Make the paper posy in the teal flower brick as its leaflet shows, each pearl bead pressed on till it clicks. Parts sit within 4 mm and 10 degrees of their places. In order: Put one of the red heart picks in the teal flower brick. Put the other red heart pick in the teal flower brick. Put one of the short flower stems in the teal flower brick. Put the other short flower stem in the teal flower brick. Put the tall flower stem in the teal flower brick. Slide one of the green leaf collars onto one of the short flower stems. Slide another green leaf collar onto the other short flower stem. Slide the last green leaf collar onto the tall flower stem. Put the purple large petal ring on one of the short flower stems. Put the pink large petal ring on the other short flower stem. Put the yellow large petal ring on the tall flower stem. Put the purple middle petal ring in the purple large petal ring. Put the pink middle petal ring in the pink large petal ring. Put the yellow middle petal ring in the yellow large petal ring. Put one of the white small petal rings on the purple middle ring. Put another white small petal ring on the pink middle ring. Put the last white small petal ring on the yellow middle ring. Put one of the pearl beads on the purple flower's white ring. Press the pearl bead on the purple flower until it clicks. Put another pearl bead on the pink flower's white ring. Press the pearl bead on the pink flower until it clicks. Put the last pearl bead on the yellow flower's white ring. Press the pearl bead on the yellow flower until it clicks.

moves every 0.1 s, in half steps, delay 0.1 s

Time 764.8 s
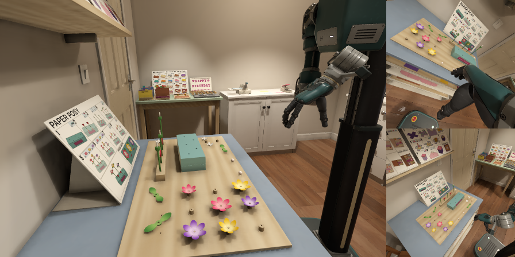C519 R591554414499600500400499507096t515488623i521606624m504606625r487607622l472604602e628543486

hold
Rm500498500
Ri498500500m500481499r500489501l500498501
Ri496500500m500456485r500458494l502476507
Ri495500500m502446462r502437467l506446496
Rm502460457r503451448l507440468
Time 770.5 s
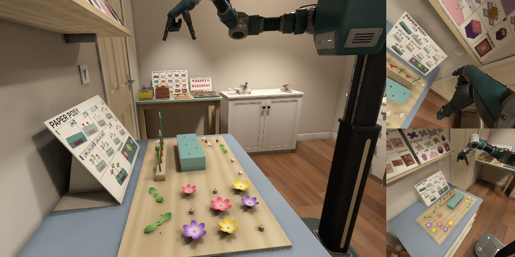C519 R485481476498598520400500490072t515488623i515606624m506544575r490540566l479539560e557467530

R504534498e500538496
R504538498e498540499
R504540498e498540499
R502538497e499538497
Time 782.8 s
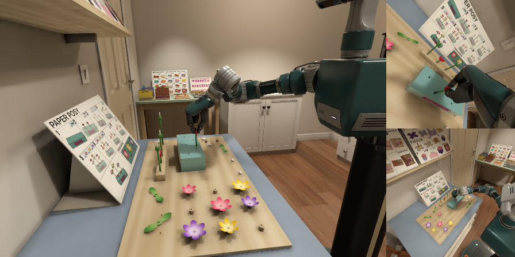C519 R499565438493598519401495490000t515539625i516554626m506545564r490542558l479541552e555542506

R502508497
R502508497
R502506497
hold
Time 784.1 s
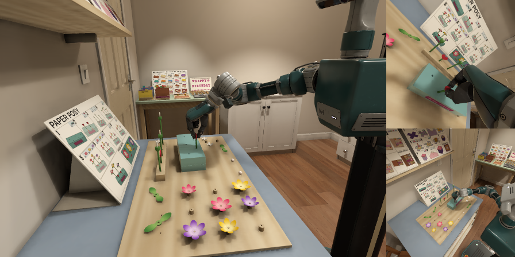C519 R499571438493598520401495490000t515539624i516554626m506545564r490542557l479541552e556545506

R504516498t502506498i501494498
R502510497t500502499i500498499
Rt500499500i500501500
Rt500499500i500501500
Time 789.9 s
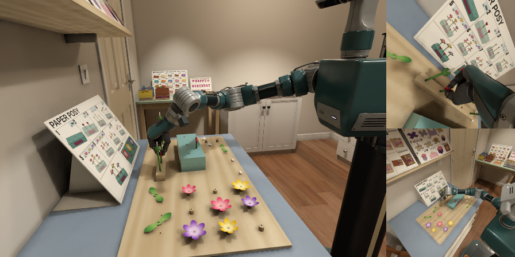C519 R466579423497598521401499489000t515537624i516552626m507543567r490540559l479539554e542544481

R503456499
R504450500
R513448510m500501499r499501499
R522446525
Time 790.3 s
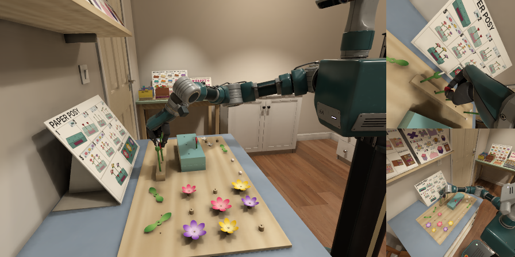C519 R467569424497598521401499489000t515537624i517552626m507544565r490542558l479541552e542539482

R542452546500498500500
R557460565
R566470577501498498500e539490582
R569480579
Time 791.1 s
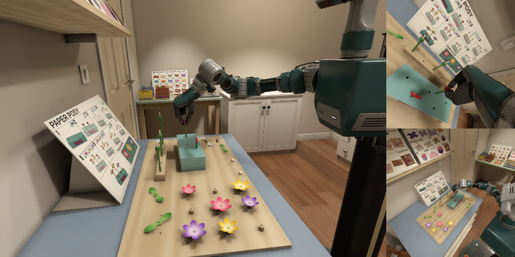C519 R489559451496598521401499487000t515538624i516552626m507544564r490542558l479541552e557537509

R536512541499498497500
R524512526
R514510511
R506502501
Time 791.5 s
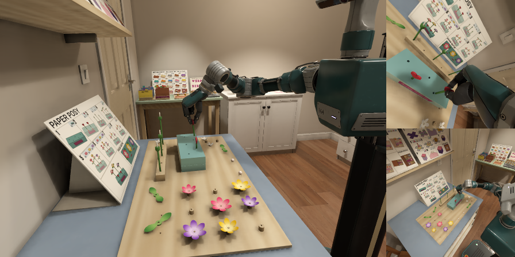C519 R496562460497598520401500486000t515538624i516552626m507544564r490542558l479541552e567539519

hold
hold
R501506503499508509500
R500512504497512517500
R502514501496510514500
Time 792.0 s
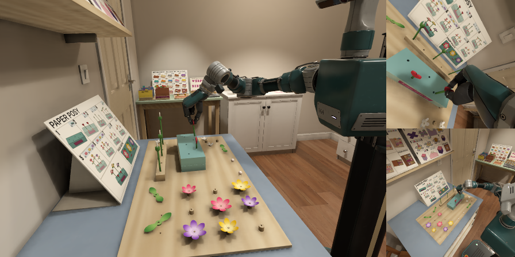C519 R496563460494598520401496490000t515538624i516552626m507544564r490542558l479541552e568540520

R501510498
R501510498
R501508498
R501508498
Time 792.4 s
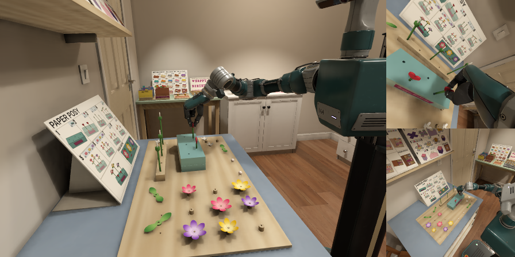C519 R495565460491598519401492493000t515538624i516552626m507544564r490542558l479541552e569541520

R501510498
hold
hold
hold
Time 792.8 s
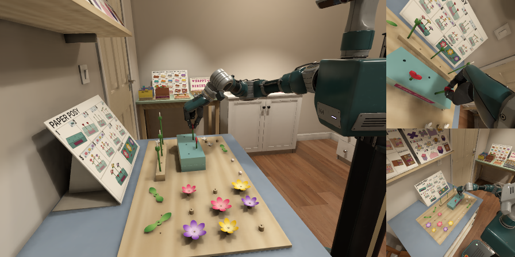C519 R495567461490598519401492493000t515538624i516552626m507544564r490542558l479541552e570542521

R505508496
R505516496498498499500
R504522498
R501522498500500500500
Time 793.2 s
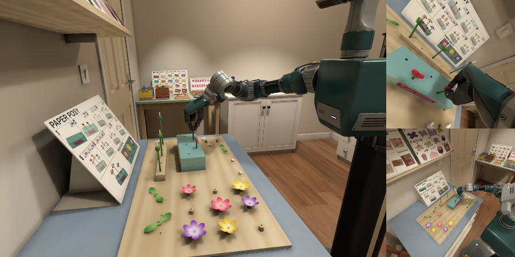C519 R496570460491598518401492492000t515538624i516552626m507544564r490542558l479541552e571543521

R502522497
R502516497t501506499i501494498e503500502
Rt500502500i500498500
R501500498t500499500i500501500
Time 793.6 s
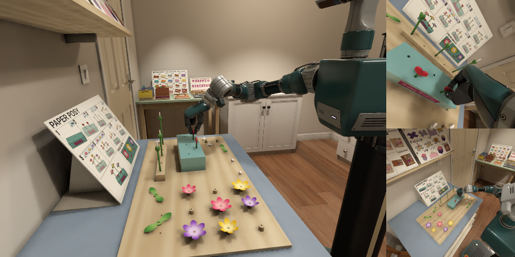C519 R496574460491598518401492492000t515537624i516553626m507544564r490542558l479541552e571544521

Ri500501500
Rt500498499i500502500
Rt500499499i499505500
Rt500495500i498513501m500500502r500500501l500500501
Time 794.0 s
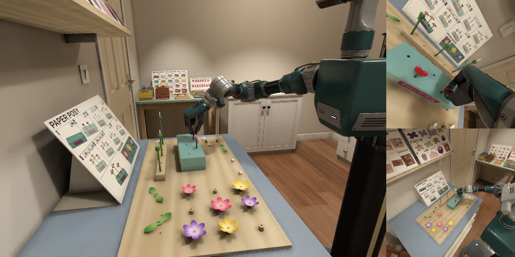C519 R496574460491598518401492492000t515534624i517551625m507544564r490542558l479541552e571544521

Rt500494500i498515499m500499505r500499504l500498503
Rt500496500i499509498m500500506
Rt501500500i500503499m500500502r500500504l501498503
Rt500502500i500499500m500500502r500501503l501500502
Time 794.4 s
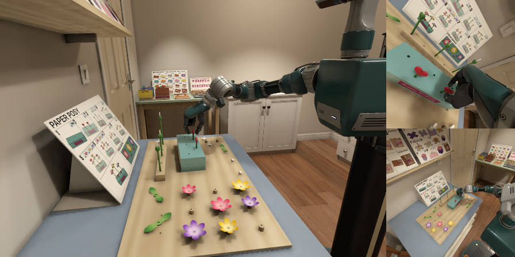C519 R496574460491598518401492492010t515529624i515564625m507544570r490541562l478539556e571544521

Ri500499501m500500502r500500502
Rr500500502l500500502
Ri500499500m500500502
Rm499500502r500500502l500500502
R503496499r500499501
R503482499m500500502r500499501
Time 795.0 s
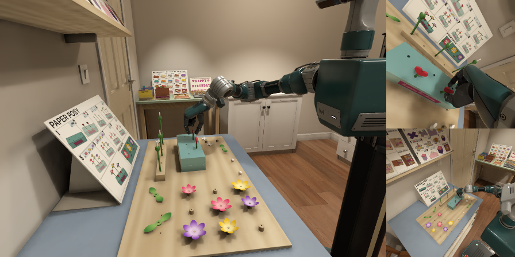C519 R496574460491598518401492492007t515531624i515562625m506544573r490541565l479539559e571544521

R500466496t500497500i499504500
R495452485498498499500t500495500i499506500m500500501
R485444470i500505500
R472442446495496497500i500503500
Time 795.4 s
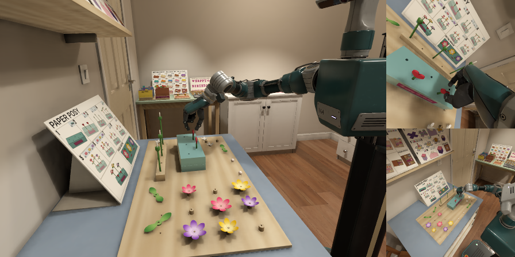C519 R495568459491598518401492492011t515528624i515565625m506544574r490540566l479539559e569542520

R459448424493496496500
R453458411493496496500
R451464407493494496500e433478425
R450472405492494498500
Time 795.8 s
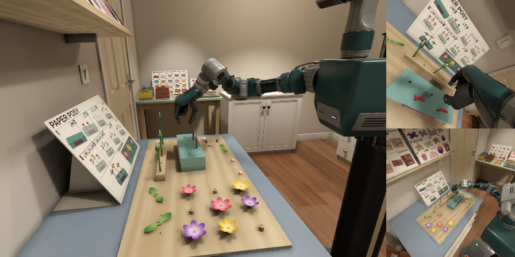C519 R486556442494599513401495489015t515526624i515568625m506544574r490540566l479539559e552537504

R448480404492494498500
R449492402490494497500
R450498405490494497500
R456508418492496498500
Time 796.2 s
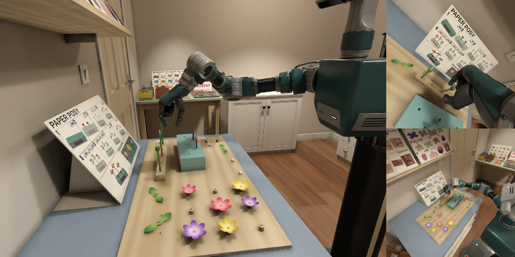C519 R475553422497600506401498484015t515526624i515568625m506544574r490540566l479539559e542535486

R463518433492496498500
R474524454492496498500
R484526472494496499500
R496516488
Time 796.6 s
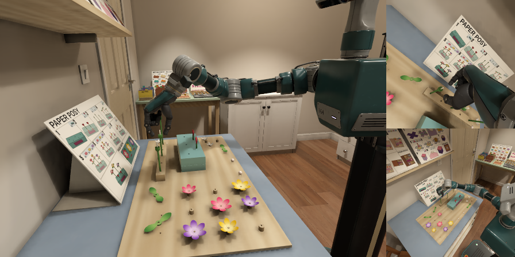C519 R468556410500600501402500482015t515526624i515568625m506544574r490540566l479539559e539536477

R501506494
hold
hold
hold
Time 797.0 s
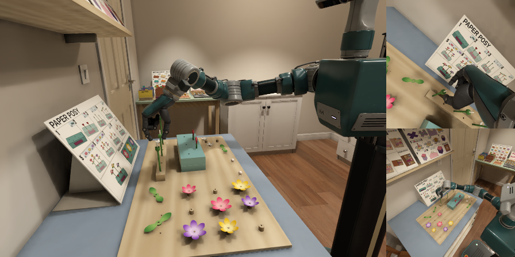C519 R467558408500600500402500481015t515526624i515568625m506544574r490540566l479539559e539537476

hold
R503500499
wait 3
R500514500
R497526501
R497530501e502510501
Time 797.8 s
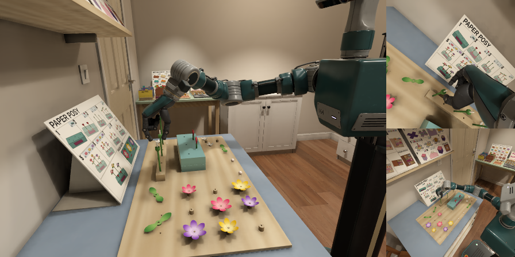C519 R467561408500600500402500481015t515526624i515568625m506544574r490540566l479539559e540539477

R500526500e500506500
R503522499
R502516497
R502512497
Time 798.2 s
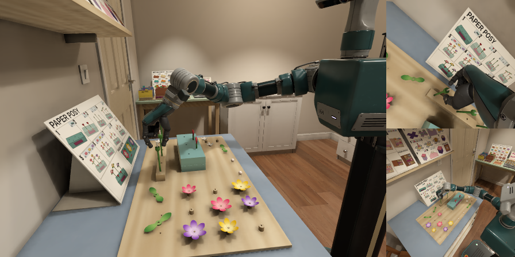C519 R467566409500600500402500481015t515526624i515568625m506544574r490540566l479539559e540540477

R502508497
hold
hold
Rt501502500i500498500
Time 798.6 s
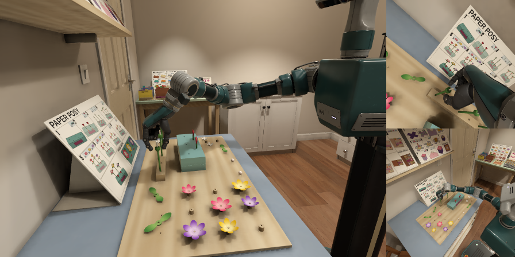C519 R467567409500600500402500481015t515526624i515568625m506544574r490540566l479539559e541541477

Rt500505500i500496500
Ri500496500
Rt500504500i500495500
Rt500503500i500495500
Rt500503500i500495500
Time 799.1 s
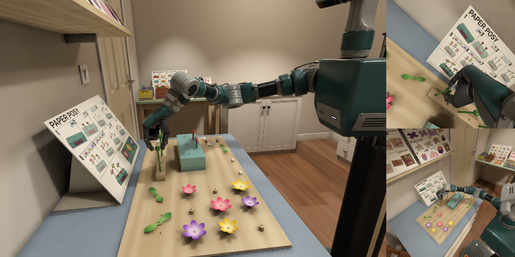C519 R467567409500600500402500481007t515531624i515563625m506544574r490540566l479539559e541541477

Rt500503500i501495500
Rt500501500i500498500
Rt501505498i501494498m500500499r500500499l500501499
Rt501510497i501490496m500500497r500500497l501500497
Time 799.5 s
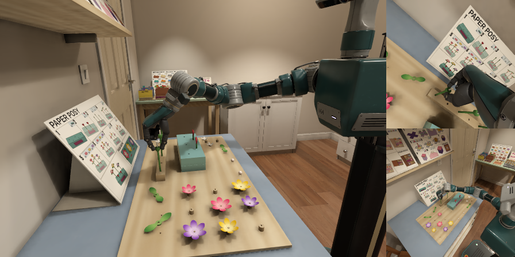C519 R467567409500600500402500481005t515532624i516560626m506544574r490540566l479539559e541541477

Rt501511496i502490496l501501497
Rt501512497i502490497m500500497r500500497
Rm500500497r500500497l501501498
Rt501511497m500500497l500500498
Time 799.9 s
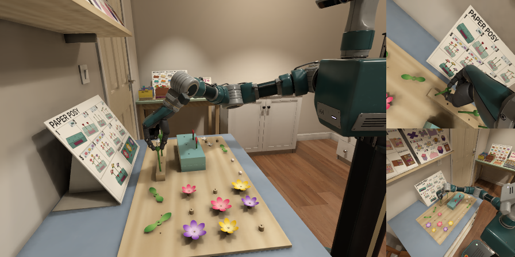C519 R467567409500600500402500481003t515533624i516559625m506544571r490540563l479540556e541541477

Ri501489496m500500497r500500497l500500498
R503496499
R503482499m500500497r500501497l500501498
R501466498
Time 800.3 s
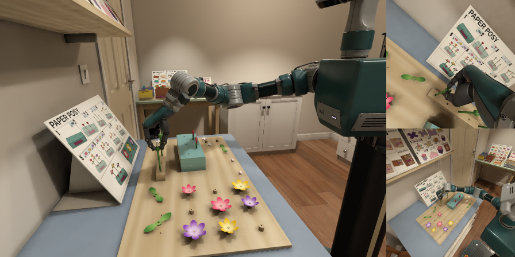C519 R467567409500600500402500481003t515533624i516559625m506544567r490540559l479540554e540540477

R502454497m500500497r500501498l500501498
R503450502
R509450520m500501498r500501499l500501499
R515452542
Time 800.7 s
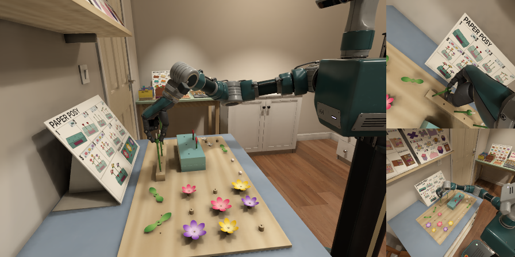C519 R467557409500600500402500480003t515533624i516559625m506544564r490541557l478541552e540536478

R523458570
R530466590m500500499r499501499e526490574
R534476602501500498500e537496585
R535482605e542502581
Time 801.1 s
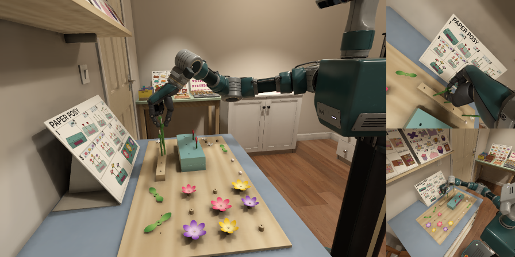C519 R471550423499600500402499481004t515533624i516559625m506545563r490542556l478542551e543534488

R536490603e549506581
R534492602
R534494602
R533496600
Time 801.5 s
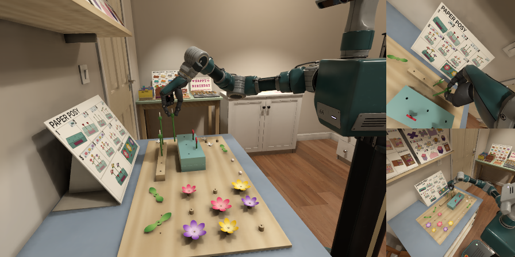C519 R478548445500600500402500481004t515533624i516559625m506545563r490543556l478542551e553535506

R529498588
R526498574
R519500554
R515500537
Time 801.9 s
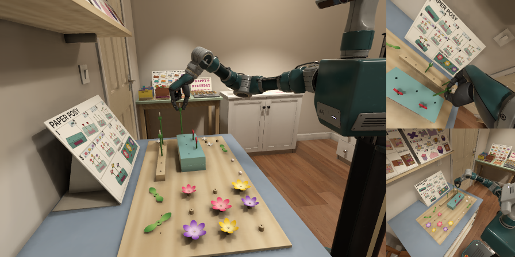C519 R484547466500600500402500481004t515533624i516559625m506545563r490543556l478542551e566536519

R508498519
R504498505
hold
hold
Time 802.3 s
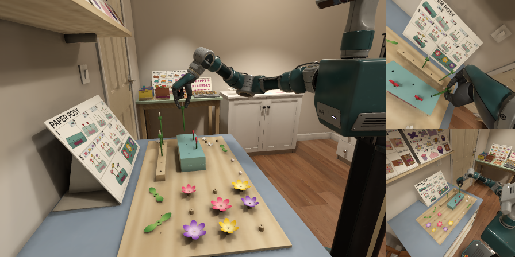C519 R485547470500600500402500481004t515533624i516559625m506545563r490543556l478542551e568536521

R503508499501500503500
R503516499
R503518499501500503500
R501514498
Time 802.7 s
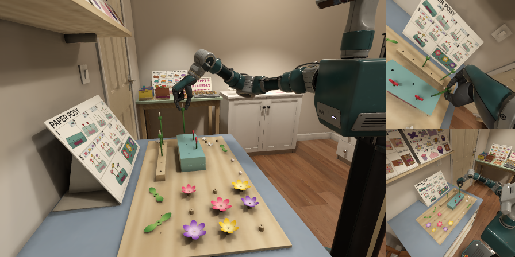C519 R485550470499600500402499481004t515533624i516559625m506545563r490543556l478542551e569537522

R501514498
R502512497
R502510497
R502508497
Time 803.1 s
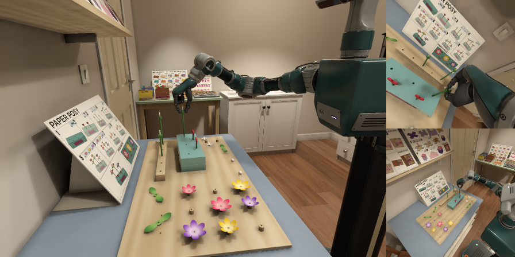C519 R485553470498600501402499481004t515533624i516559625m506545563r490543556l478542551e570538522

R501508498
R501508498
hold
hold
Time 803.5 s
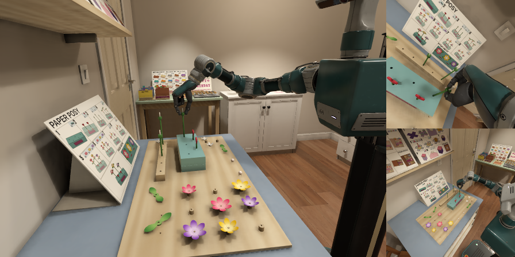C519 R485555470498600501402499481004t515533624i516559625m506545563r490543556l478542551e570539522

hold
R504508498
R504518498
R502524497
R501522498e509504505
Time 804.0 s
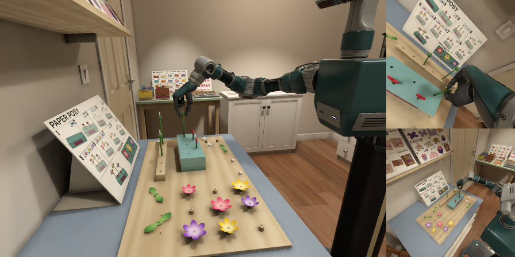C519 R486557470498600501402499481004t515533624i516559625m506545563r490543556l478542551e571540522

R504520498
R504514498t501508498i501492498
R502508497t500503499i500497499
R501502498t500499500i500501500
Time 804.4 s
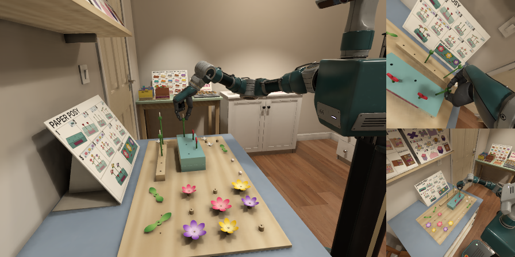C519 R486561470498600501402499481004t515533624i516560625m506545563r490543556l478542551e572541523

Rt500499500
Rt500498500i500502500
Rt500498500i500502500
Rt500495500i499505500m500500502r500499501l500499501
Rt500496500r500497503l500500503
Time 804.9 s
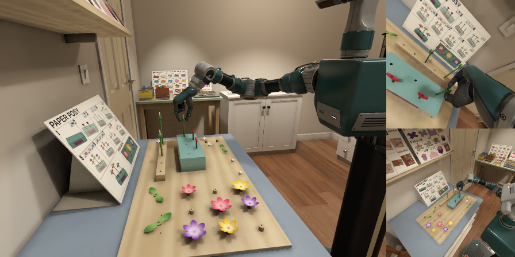C519 R485561470498600501402499481008t515530624i516562625m506545563r490543556l478542551e572541523

Rm500499507r500498506l500499504
Rm500497506r500499504l501497504
Rm500499506r500500503l501498504
Rm500500505r500500502l501499503
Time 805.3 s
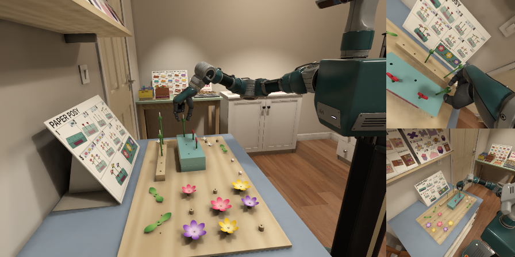C519 R485561470498600501402499481013t515527624i515567626m507543569r490540561l478539556e572541523

Rr500500502
Rr500500502l500500502
Rr500500502
R501496498r500500502
R502482497
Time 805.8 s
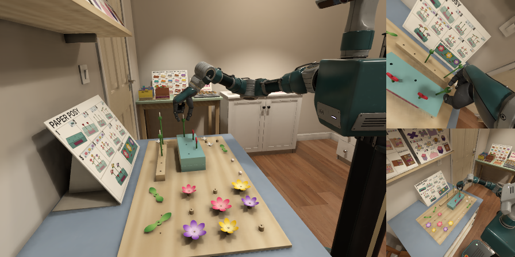C519 R485561470498600501402499481013t515527624i515567626m507543574r490540565l478539559e572541523

R502466497
R502454497l501500500
R498450492t500498500i500502500
R484452472
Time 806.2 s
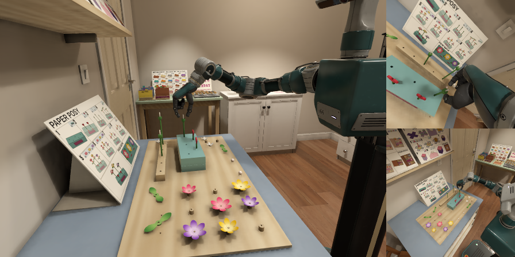C519 R485555470498600501402498480013t515527624i515567626m507543574r490540566l478539559e571539522

R470462449t500499500
R456482427
R447504417500500500500
R445520413
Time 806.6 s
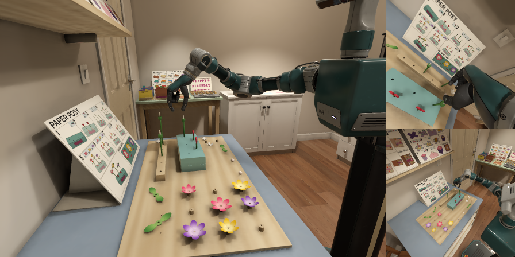C519 R478548459499600500402499480016t515525624i515568626m507543574r490540566l479539559e557536511

R449528418500500500500
R457528428500500500500e461502444
R467530443
R475526459
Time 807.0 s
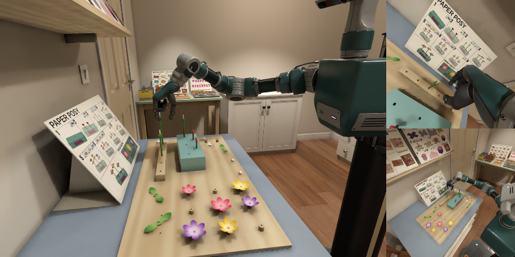C519 R467554443500600500402500480015t515525624i515568626m507543574r490540566l479539559e548537498

R484522472500500500500
R493512484
hold
hold
